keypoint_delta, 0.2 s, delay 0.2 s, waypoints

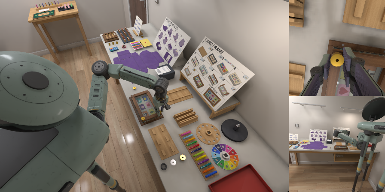R 67 855 568, 0 100 0, -85 0 -52, 23. Base. Camera 920, -3 77 63, 100 4 0

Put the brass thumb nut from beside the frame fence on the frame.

R499502500496500498506501504 B500500500
